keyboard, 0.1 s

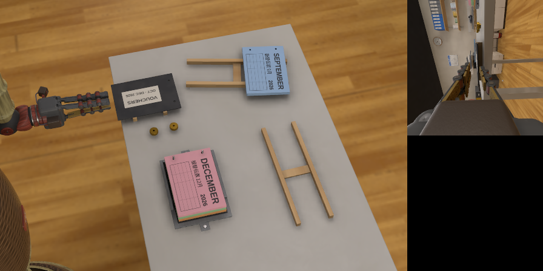R -308 1428 1060, 97 1 24, -1 100 -1, 24. Base. Camera 1455, -1 83 55, 100 1 0

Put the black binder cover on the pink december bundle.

-
